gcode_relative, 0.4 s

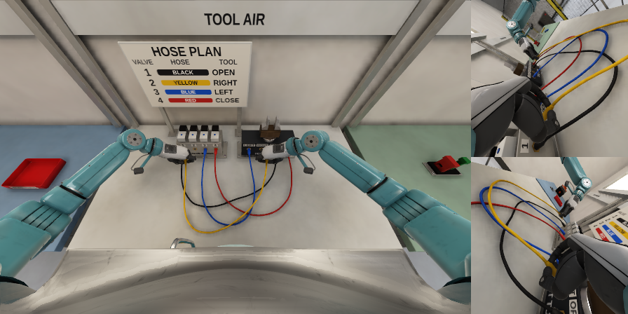R 467 -128 77, 21 9 -97, 10 99 11, 1, tips 18 36 105, 19 58 107, 7 45 62. L 467 206 75, 21 -9 -97, -10 99 -11, 1, tips 18 -35 106, 18 -58 107, 6 -45 62. Base. Head 0 56. Camera 109 0 635, 57 0 -82, 0 -100 0

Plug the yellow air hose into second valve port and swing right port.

T1 G91 G1 X9.2 Y7.6 Z-13.5 A0.6 B-0.3 C4.4 S0.0
T1 M100 (thumb) -0.4 -1.7 1.4
T1 M100 (index) -0.3 1.0 1.1
T2 G91 G1 X8.4 Y-17.7 Z-12.5 A-0.6 B-0.4 C-4.6 S0.0
T2 M100 (thumb) 0.0 0.8 1.0
T2 M100 (index) 0.0 -0.4 0.4
